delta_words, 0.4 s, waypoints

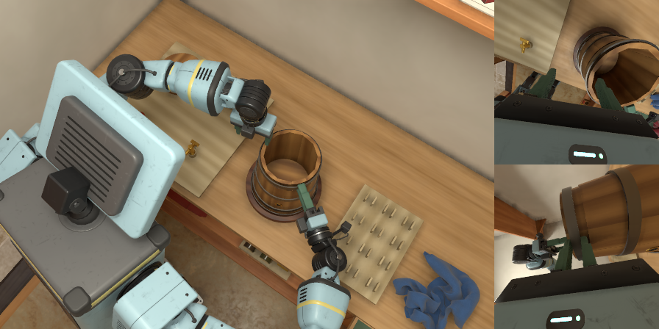R 153 1184 395, -30 0 95, 0 100 0, 18. L 19 1126 535, 2 100 3, 92 0 -40, 75. Base. Camera 2292, 0 93 37, 100 0 0

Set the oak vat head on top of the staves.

R left 1 away 1 tipaway 0 close 18 L left 57 down 42 away 74 tipaway 8 cw 30 tipleft 2 B500500500
